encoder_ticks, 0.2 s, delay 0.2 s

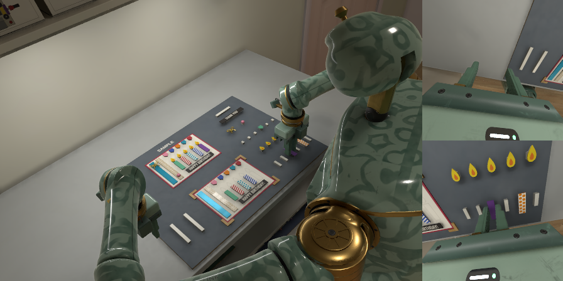R joints 50 64 -60 137 103 -115 120, 332 -257 29, 0 0 -100, -27 -96 0, 14. L joints 96 53 -90 104 121 -106 69, 494 269 109, 0 0 -100, -26 -96 0, 60. Torso joints 285. Base. Camera 35 591 893, 43 -60 -67, -85 -51 -8
2619,2778,1365,3610,3221,744,3415,14,3142,2655,1022,3233,3425,841,2834,60,285,0,0,2048

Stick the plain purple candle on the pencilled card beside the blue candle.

2691,2734,1342,3608,3294,682,3490,13,3141,2655,1022,3231,3425,841,2833,60,285,0,0,2048
